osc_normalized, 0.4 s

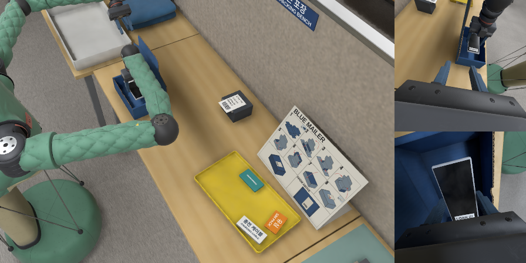R 662 80 88, -1 -1 -100, -100 -3 1, 71. L 738 327 237, 0 -79 -62, -100 -1 2, 44. Base. Camera 286 -1200 1421, 30 53 -79, 87 -49 1

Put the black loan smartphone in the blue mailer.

[0.003, 0.011, -0.378, 0.000, 0.000, 0.000, -0.06, 0.003, -0.007, 0.000, 0.000, 0.000, 0.000, 0.19, 0.000, 0.000, 0.000]
